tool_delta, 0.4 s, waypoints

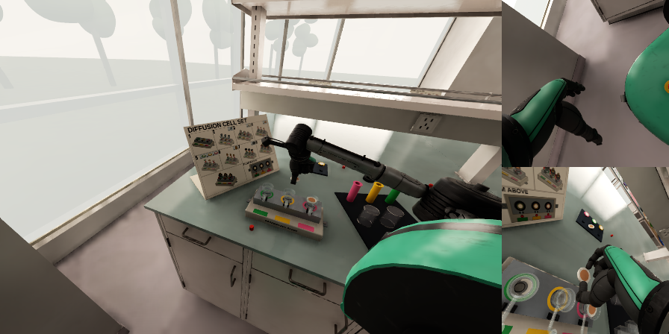R 187 369 501, 8 99 -8, 47 3 88, 17, tips 16 24 107, 17 67 108, 6 44 64, -10 42 58, -22 41 52. L -313 925 -179, -7 98 -19, 47 -14 -87, 96, tips 15 12 123, 21 -106 124, 4 -106 125, -13 -107 122, -28 -104 102. Base. Head -32 28. Camera 1345, 3 54 84, 100 -5 0

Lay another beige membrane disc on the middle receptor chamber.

R502493495500500501485t499503498i501495498m500500500r500500500l500500501 L500498500500500500500 B501500500
